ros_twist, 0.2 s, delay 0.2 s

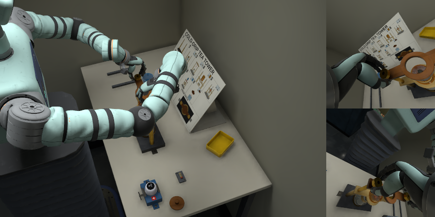R 417 -5 1056, -1 0 -100, -94 34 1, 31, tips 13 18 105, 17 61 106, 4 62 106. L 418 147 1057, 0 0 -100, -94 -34 0, 31, tips 12 -17 104, 18 -61 105, 3 -61 105. Base. Camera 171 -863 2012, 22 63 -75, 94 -35 -1

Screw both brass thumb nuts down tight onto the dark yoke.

right_twist: {linear: {x: 0.002, y: -0.001, z: -0.001}, angular: {x: 0.01, y: -0.02, z: -0.02}}
right_gripper: {position: 0.021}
right_thumb: {thumb_x: 0.001, thumb_y: 0.026, thumb_z: 0.000}
right_index: {index_x: 0.000, index_y: -0.034, index_z: 0.000}
right_middle: {middle_x: -0.001, middle_y: -0.028, middle_z: 0.000}
left_twist: {linear: {x: 0.002, y: 0.000, z: -0.001}, angular: {x: 0.00, y: 0.00, z: 0.00}}
left_gripper: {position: 0.024}
left_thumb: {thumb_x: 0.003, thumb_y: -0.024, thumb_z: 0.000}
left_index: {index_x: 0.004, index_y: 0.025, index_z: 0.000}
left_middle: {middle_x: 0.000, middle_y: 0.021, middle_z: 0.000}
cmd_vel: {linear: {x: 0.000, y: 0.000}, angular: {z: 0.00}}
